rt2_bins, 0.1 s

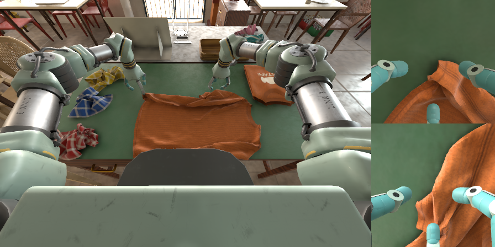R 679 -183 879, 13 0 -99, -99 -8 -13, 56, tips 0 -38 146, 31 18 146, -31 18 146. L 654 269 879, 6 2 -100, 90 -42 5, 70, tips 0 44 146, 37 -21 146, -37 -21 146. Base. Head 0 58. Camera 97 1 1387, 52 0 -85, 0 -100 0

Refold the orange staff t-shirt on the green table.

0 128 129 123 128 128 128 140 128 128 128 128 128 128 128 128 128 128 128 124 128 128 128 127 128 128 128 128 128 128 128 128 128 128 128 128 128 128
